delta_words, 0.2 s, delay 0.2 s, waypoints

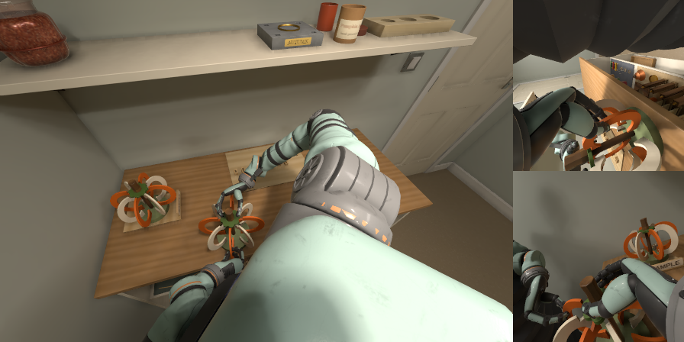R -89 573 308, 0 34 -94, -100 0 0, 39, tips 12 13 104, 17 65 106, 3 65 106. L -76 630 198, -15 68 72, -98 -2 -18, 1, tips 11 -29 105, 17 -43 105, 1 -43 105. Base. Head -57 49. Camera 746, 0 76 65, 100 0 0

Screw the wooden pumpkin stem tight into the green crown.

R left 1 down 1 ccw 4 close 11t501505500i500494500m501494500 L down 1 tipaway 0 close 1t503483494i500504499m503510495 B500500500 E503499
